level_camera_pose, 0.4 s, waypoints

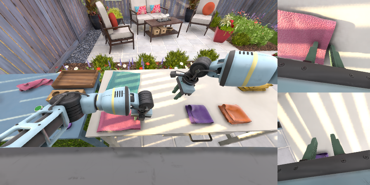R 218 448 340, -21 98 4, -1 -4 100, 36. L 1 566 241, -14 99 1, 99 14 -1, 31. Base. Head 0 52. Camera 1362, 0 78 62, 100 0 0
R554612335479598504499496600036 L500641310486599501599514499031 B500500500 E500500

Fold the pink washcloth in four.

L499642310486599501599514499021 E501500
